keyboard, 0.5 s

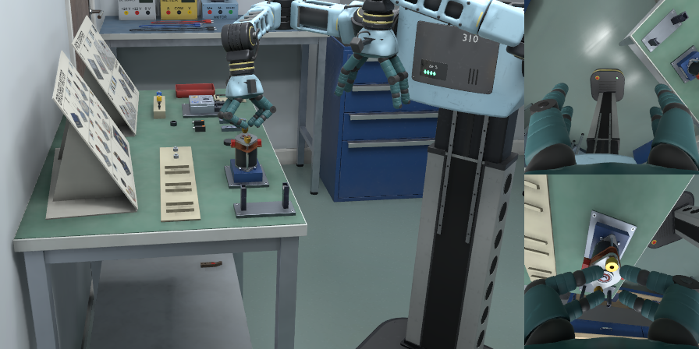R -23 541 1514, 12 97 -23, 89 0 46, 17, tips 18 -16 109, 19 16 109, -19 16 109, -19 -17 109. L 228 384 1310, 0 100 0, -80 0 60, 112, tips 19 66 131, 19 -66 131, -19 -66 131, -19 66 131. Base. Camera 657, 1 40 92, 100 -2 0

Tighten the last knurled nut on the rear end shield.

R> d7 w20 q59 x1
